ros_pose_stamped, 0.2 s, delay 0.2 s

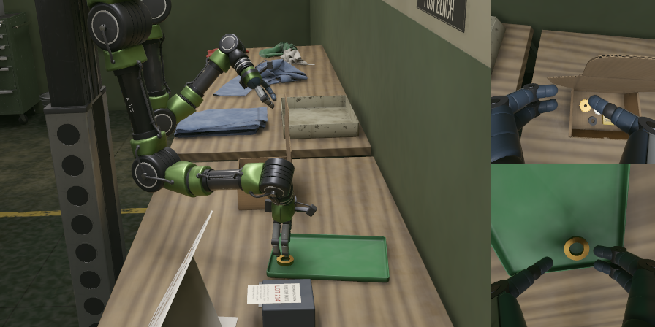R 465 -330 42, 0 0 -100, -21 -98 0, 56, tips 0 -37 135, 12 36 137, -12 37 137. L 457 250 265, 58 1 -81, -1 -100 -2, 40, tips 0 29 129, 12 -28 130, -12 -28 131. Base. Camera 423 -1780 819, -3 94 -35, 100 2 -5
right_pose: {position: {x: 0.4649, y: -0.3302, z: 0.0417}, orientation: {x: -0.995, y: 0.103, z: -0.001, w: 0.001}}
right_gripper: {position: 0.0564}
right_thumb: {thumb_x: 0.0000, thumb_y: -0.0372, thumb_z: 0.1353}
right_index: {index_x: 0.0115, index_y: 0.0360, index_z: 0.1367}
right_middle: {middle_x: -0.0115, middle_y: 0.0365, middle_z: 0.1369}
left_pose: {position: {x: 0.4566, y: 0.2496, z: 0.2648}, orientation: {x: -0.953, y: 0.010, z: -0.304, w: 0.009}}
left_gripper: {position: 0.0404}
left_thumb: {thumb_x: 0.0000, thumb_y: 0.0293, thumb_z: 0.1295}
left_index: {index_x: 0.0115, index_y: -0.0283, index_z: 0.1303}
left_middle: {middle_x: -0.0115, middle_y: -0.0281, middle_z: 0.1306}
base: {forward: 0.0000, left: 0.0000, turn_left: 0.000}

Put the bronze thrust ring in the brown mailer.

right_pose: {position: {x: 0.4663, y: -0.3360, z: 0.0146}, orientation: {x: -0.995, y: 0.103, z: -0.002, w: 0.001}}
right_gripper: {position: 0.0568}
right_thumb: {thumb_x: 0.0000, thumb_y: -0.0374, thumb_z: 0.1354}
right_index: {index_x: 0.0115, index_y: 0.0361, index_z: 0.1365}
right_middle: {middle_x: -0.0115, middle_y: 0.0370, middle_z: 0.1364}
left_pose: {position: {x: 0.4568, y: 0.2493, z: 0.2648}, orientation: {x: -0.952, y: 0.010, z: -0.304, w: 0.009}}
left_gripper: {position: 0.0407}
left_thumb: {thumb_x: 0.0000, thumb_y: 0.0300, thumb_z: 0.1301}
left_index: {index_x: 0.0115, index_y: -0.0286, index_z: 0.1304}
left_middle: {middle_x: -0.0115, middle_y: -0.0280, middle_z: 0.1307}
base: {forward: 0.0001, left: -0.0001, turn_left: 0.000}
